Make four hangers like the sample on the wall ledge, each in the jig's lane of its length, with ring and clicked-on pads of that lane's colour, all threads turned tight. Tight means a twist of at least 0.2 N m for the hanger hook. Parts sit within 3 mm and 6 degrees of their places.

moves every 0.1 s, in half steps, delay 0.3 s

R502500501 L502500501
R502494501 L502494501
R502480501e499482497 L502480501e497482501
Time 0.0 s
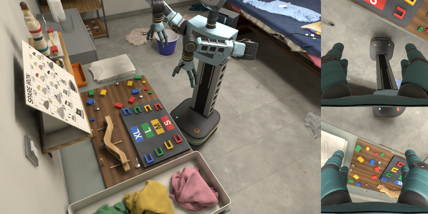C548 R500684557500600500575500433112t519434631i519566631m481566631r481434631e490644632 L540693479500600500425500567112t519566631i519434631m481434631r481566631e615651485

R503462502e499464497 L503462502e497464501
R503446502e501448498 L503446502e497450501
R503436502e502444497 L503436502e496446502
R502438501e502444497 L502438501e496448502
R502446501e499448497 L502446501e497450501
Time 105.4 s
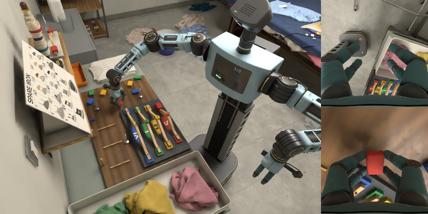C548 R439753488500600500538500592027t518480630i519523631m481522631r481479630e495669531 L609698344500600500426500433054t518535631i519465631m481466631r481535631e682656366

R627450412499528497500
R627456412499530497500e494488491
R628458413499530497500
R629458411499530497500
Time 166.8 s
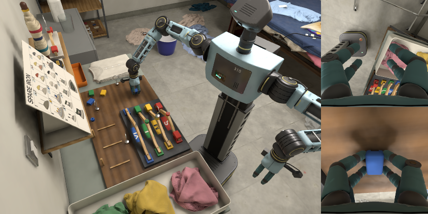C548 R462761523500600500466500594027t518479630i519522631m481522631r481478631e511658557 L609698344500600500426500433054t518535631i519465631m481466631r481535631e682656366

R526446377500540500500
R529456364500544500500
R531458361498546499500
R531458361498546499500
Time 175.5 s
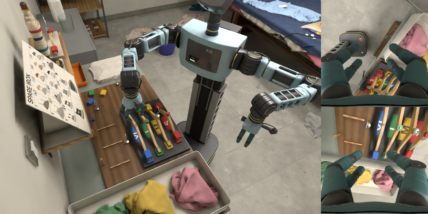C548 R474692412499600502579499561044t518470631i519530631m481530631r481470631e472653486 L601698387500600500441500419054t518535631i519465631m481466631r481535631e668656422

hold
hold
hold
hold
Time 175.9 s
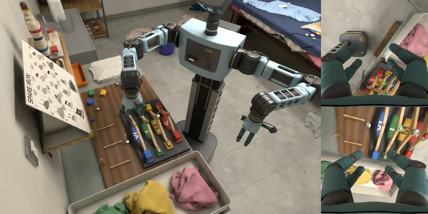C548 R475692411499600502579500562044t518470631i519530631m481530631r481470631e471653486 L602699387500600501441500419054t518535631i519465631m481466631r481535631e668656424

hold
hold
hold
hold
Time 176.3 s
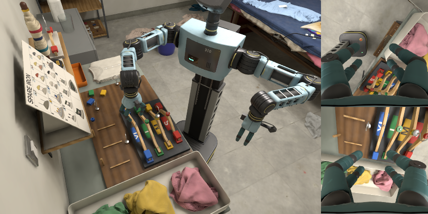C548 R474692412499600502579500562044t518470631i519530631m481530631r481470631e471653486 L601698388500600500441500419054t518535631i519465631m481466631r481535631e668656424

hold
R500502504 L500500504
R501514503e504514498 L501512503e497514498
R501532503e504532498 L501532503e498532496
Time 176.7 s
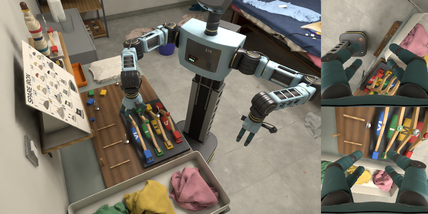C548 R475692412499600502579500562044t518470631i519530631m481530631r481470631e471653486 L602699388500600500441500419054t518535631i519465631m481466631r481535631e668656424

R501548503e502550497 L501550503e498548496
R500558504e501556498 L499558502e498552499
R500558504e501556498 L499558502e498552499
R500554504e501552498 L500552504e498550499
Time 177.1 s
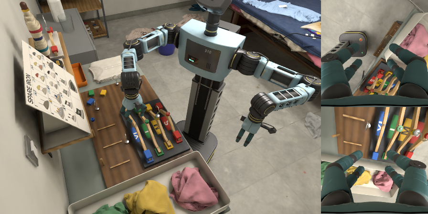C548 R475696412499600502579500562044t518470631i519530631m481530631r481470631e471657486 L602702388500600500441500419054t518535631i519465631m481466631r481535631e668660424

R500540504e505546496 L500540504e498548496
R501522503 Le498534496
hold
hold
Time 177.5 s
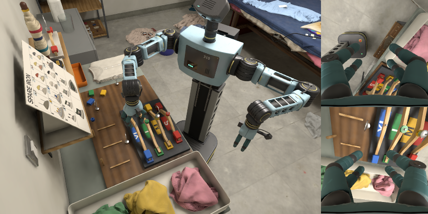C548 R475705412499600502579500562044t518470631i519530631m481530631r481470631e471665486 L602711388500600500441500419054t518535631i519465631m481466631r481535631e668667424

hold
R485510516500494500500t500498500i500501501m500501500r500498500
R466522528500486500500
R440540547500474500500
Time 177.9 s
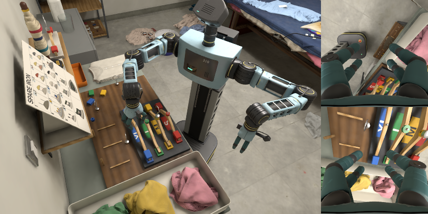C548 R475707412499600502579500562044t518470631i519530631m481530631r481470631e471668486 L602714388500600500441500419054t518535631i519465631m481466631r481535631e668672424

R419552560499464502500
R405562572499456502500
R398566580499454502500
R394570582501452503500
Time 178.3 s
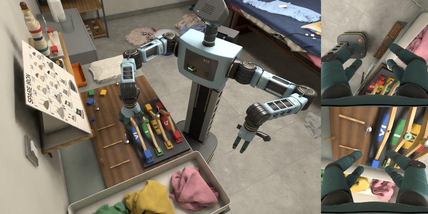C548 R470711415499600502574500567046t518469631i519531631m481531631r481469631e467670490 L602714388500600500441500419054t518535631i519465631m481466631r481535631e668672424

R393570584501452503500
R391570583501450503500
R394570582499450502500
R394570582501450503500
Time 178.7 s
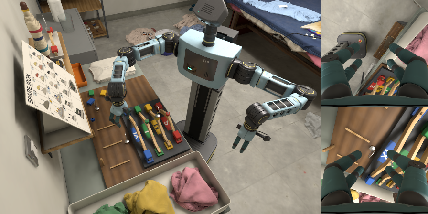C548 R452722428497600501553501585047t518468631i519531632m481531631r481469631e458676504 L602714388500600500441500419054t518535631i519465631m481466631r481535631e668672424

R392570581501452503500
R392570581501452503500
R395570580498452503500
R400566576497454505500
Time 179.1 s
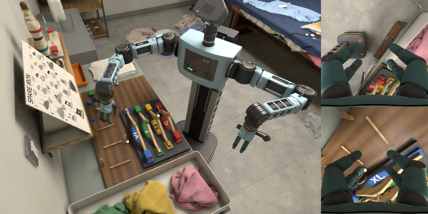C548 R433735442496600500525501597047t518468631i519531632m481531631r481469631e453680517 L602714388500600500441500419054t518535631i519465631m481466631r481535631e668672424

R408562570497458508500
R435556551500470504500
R463548529502482501500
R486532510
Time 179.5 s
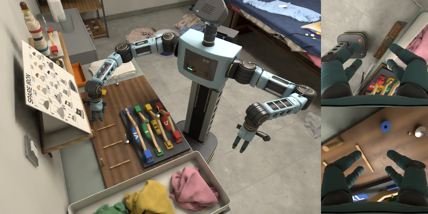C548 R412749457495600498493502600047t518468631i519531632m481531631r481469631e452685525 L601714388500600500441500419054t518535631i519465631m481466631r481535631e668672424

hold
hold
hold
hold
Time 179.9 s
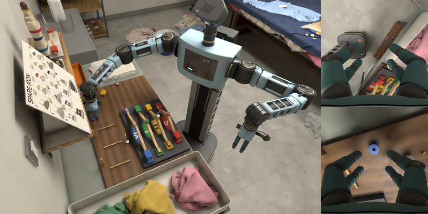C548 R405756462495600498482501598047t518468631i519531632m481531631r481469631e452687524 L601714388500600500441500419054t518535631i519465631m481466631r481535631e668672424

hold
hold
R503498499
hold
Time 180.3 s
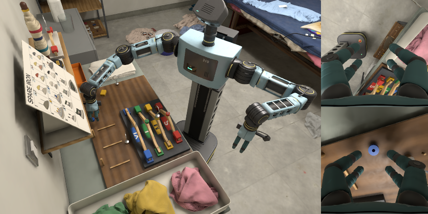C548 R405757462494600498482501598047t518468631i519531632m481531631r481469631e452687524 L601714388500600500441500419054t518535631i519465631m481466631r481535631e668672424

R503498499
hold
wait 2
R501520503502498494500t500512500i500487500m500488500r500512500
R501540503503498488500
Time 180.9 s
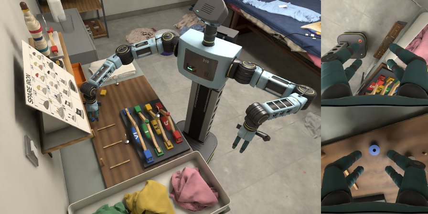C548 R405757461494600498482501598047t518468631i519531632m481531631r481469631e452687523 L601714388500600500441500419054t518535631i519465631m481466631r481535631e668672424

R501538503t500512500i500487500m500487500r500513500
R502520501502500494500t500503499i500495499m500496499r500505499
Rt500506498i500491497m500491497r500509497
Rt500502499i500496499m500497499r500503499
